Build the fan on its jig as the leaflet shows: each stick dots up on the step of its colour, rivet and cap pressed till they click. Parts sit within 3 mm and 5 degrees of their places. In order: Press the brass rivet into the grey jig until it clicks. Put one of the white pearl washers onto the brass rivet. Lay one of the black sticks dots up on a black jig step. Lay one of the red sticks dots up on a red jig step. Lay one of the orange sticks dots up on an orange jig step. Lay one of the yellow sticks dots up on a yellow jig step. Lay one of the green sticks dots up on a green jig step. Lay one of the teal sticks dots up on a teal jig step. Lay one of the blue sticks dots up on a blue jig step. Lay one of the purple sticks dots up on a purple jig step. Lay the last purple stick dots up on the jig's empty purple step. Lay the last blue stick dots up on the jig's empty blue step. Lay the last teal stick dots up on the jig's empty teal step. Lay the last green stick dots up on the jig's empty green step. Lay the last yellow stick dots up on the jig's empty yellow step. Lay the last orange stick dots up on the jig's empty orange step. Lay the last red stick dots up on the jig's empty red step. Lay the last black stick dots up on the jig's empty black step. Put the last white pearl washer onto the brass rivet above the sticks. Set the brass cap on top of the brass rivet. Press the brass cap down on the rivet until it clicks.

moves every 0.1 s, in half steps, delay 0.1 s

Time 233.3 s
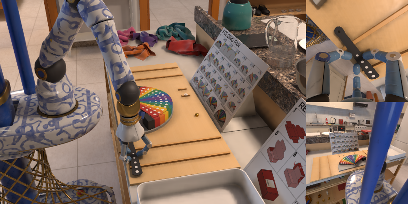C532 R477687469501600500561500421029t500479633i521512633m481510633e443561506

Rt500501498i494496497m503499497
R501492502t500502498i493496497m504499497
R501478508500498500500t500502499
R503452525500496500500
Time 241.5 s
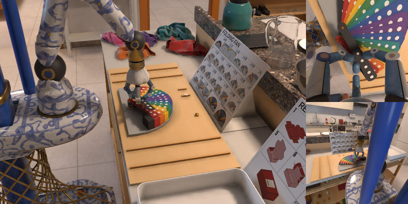C532 R482671533504600502587498450021t500483630i521511635m486505630e423550529

Rt500497501i489495492
R499500498500500500500t500497501i491495493m501505500
Ri493496495m501505501
R500500500t500500501i490494493m503504500
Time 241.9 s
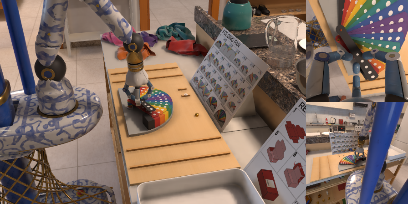C532 R482672533505600503587497451025t500480631i520512634m484507631e423550529

Rt500503500i488492492m505503499
Rt500504499i487491491m507502498
Rt500504498
Ri488491492
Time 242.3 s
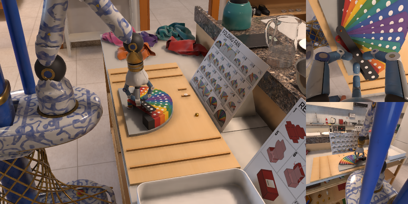C532 R482672533505600503587497451025t500479632i520512633m484507632e423550529

Rt500503498i489492492m506503498
hold
R499500496502498499500t500502499i490492492
R495500487506498498500
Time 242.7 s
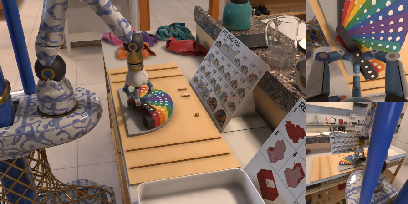C532 R482672533505600504587497451025t500480632i520512634m484507632e423550529

R490502478508496497500
R490504478508496497500i489491492m505504499
R493506481506498498500
R495510491
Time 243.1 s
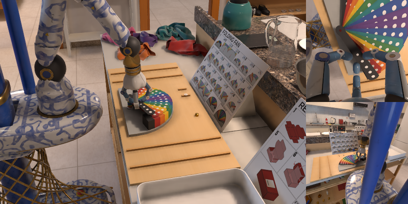C532 R480672529507599509589498454025t500480632i520512634m484507632e421549527

R497510497
R500508500
hold
R500502500
